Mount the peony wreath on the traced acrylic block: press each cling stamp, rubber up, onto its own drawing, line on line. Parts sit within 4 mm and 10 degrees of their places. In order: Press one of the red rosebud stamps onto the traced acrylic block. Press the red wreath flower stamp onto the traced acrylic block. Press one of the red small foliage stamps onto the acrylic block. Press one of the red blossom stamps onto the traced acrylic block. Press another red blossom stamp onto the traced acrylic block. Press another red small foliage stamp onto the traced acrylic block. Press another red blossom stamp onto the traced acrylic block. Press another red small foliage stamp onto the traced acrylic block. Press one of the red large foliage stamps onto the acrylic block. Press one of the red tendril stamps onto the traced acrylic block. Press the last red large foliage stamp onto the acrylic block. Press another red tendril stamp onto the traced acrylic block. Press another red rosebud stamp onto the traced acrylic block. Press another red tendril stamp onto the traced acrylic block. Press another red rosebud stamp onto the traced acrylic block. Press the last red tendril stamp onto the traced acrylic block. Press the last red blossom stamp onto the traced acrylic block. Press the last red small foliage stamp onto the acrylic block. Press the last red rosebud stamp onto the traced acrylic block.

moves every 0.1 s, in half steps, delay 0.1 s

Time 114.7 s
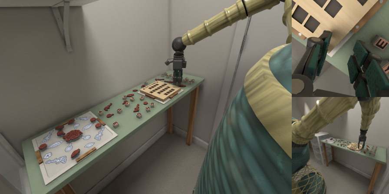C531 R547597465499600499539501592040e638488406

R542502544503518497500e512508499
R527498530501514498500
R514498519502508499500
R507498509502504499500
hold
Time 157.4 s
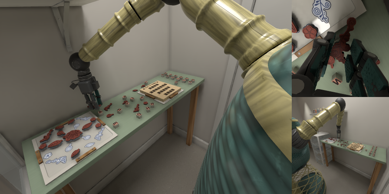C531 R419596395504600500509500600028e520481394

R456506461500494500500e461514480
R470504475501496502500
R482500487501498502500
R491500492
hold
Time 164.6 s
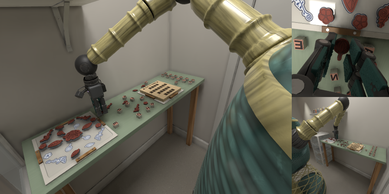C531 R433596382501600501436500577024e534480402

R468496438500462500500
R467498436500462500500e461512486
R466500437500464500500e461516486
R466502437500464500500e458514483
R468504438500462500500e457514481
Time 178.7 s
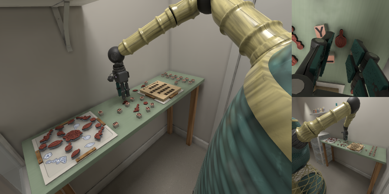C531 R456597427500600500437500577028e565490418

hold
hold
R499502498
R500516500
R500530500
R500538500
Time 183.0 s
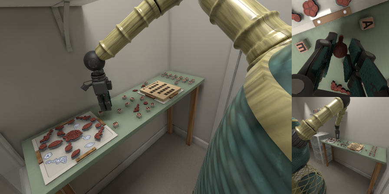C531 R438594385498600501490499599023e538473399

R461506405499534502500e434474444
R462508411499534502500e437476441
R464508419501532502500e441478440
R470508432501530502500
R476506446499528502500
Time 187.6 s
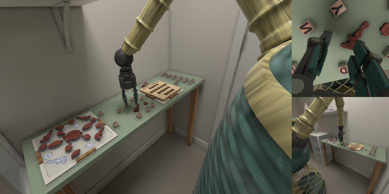C531 R473597406499600500599501517039e554453387

R524502524501520498500
R515502515501514498500
R506502507
R501500502500502500500
hold
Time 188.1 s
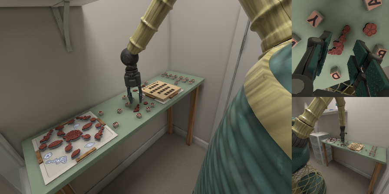C531 R476597410500600500600500505039e555453387

hold
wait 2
R499516498
R499534498
R499542498
R499540498e480518512
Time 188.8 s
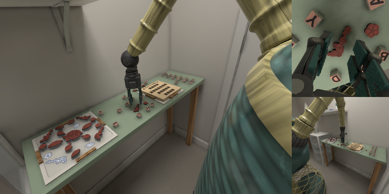C531 R476602410500600500600500505039e551455388

R501532498
R500522500
R500514500
R500508500
hold
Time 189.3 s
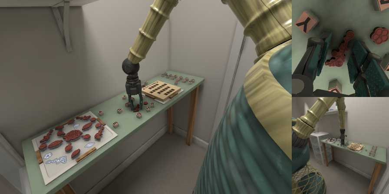C531 R476609410500600500600500505039e547458390

hold
R499498498500500500461
hold
R500500500
hold
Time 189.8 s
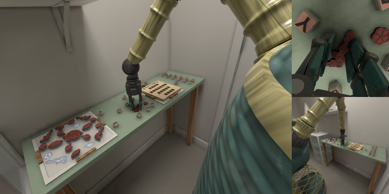C531 R476609410500600500600500505026e547458390

hold
hold
R500486500
R500472500
R499458496500498500500
R496452493500492500500e531480491
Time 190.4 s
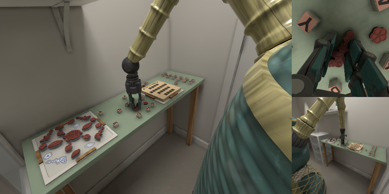C531 R476605410500600500600500505026e550455388

R487456483500484500500e523486493
R477468471500478500500e509490493
R466480460502472499500e491496492
R456486448502466499500
R452490441500464500500
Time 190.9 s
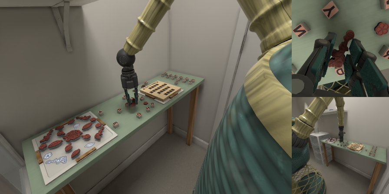C531 R470596403500600501597500525026e551453385

R449492438499464502500
R447492436499464502500e470508496
R446492434500464500500e467508495
R446494434500464500500e465510493
R447494436501464502500e464510491
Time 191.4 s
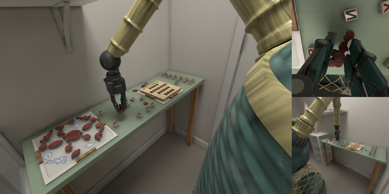C531 R456594385500600501582499557026e542454383

R448496436501464502500e464512491
R448498436499464502500e463514494
R447498436499464502500e460516493
R446500434500464500500e456518492
R448502434500464500500e456520492
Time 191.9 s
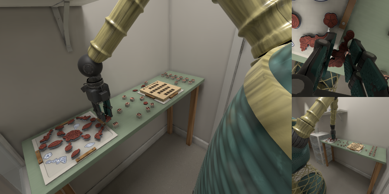C531 R441593368499600501558500581026e530458380

R447502436501464502500e458520491
R448504436499464502500
R448504436499466502500
R448506436501466502500
R447506436501464502500e451528489
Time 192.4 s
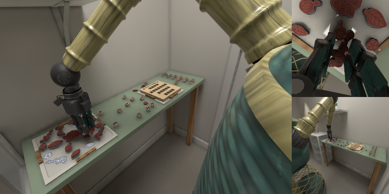C531 R427594350498600501527500596026e517464376

R448510436499464502500e452534493
R447510438499464502500e453532488
R451510439501464502500e454532486
R455508444501464502500
R464506454499466502500
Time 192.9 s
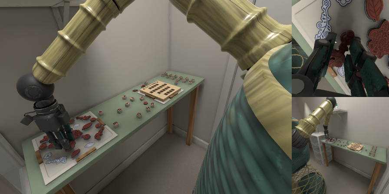C531 R412597333497600500493499600026e504473372

R471506465498472501500
R480504474498478501500
R487502485500486500500
R494500493501492502500
hold
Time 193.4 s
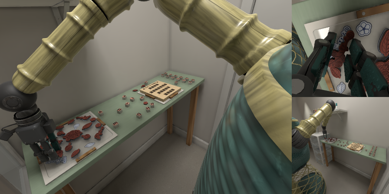C531 R406598325496600499472500596026e499477371

hold
hold
R502512501
R504524501500502500500
R504528499e491514505
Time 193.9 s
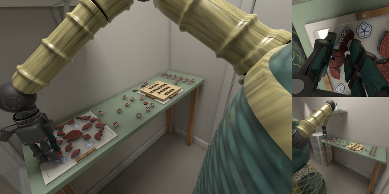C531 R406600326496600499471500596026e499478371

R502524499
R500518500
R500514500
R500512500
R500510500
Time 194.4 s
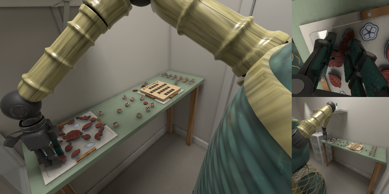C531 R407605325496600499472500596026e497480372

R500506500
R500502500500500500511
hold
hold
hold
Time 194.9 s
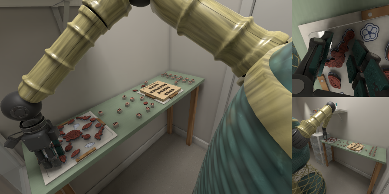C531 R407606326496600499471500596037e497480372

hold
hold
R500486500
R502472501500502500500
R509462508500508500500
R516462518500516500503
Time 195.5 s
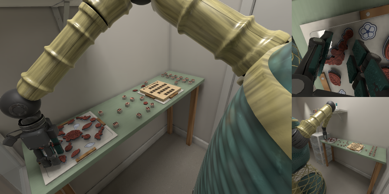C531 R407602326496600499473500596037e499477372

R529472535499524498500e537474514
R543486550499532498500e543474521
R553490564499536498500e552468523
R560488572499536498500e560466527
R566490579499534498500e564468528
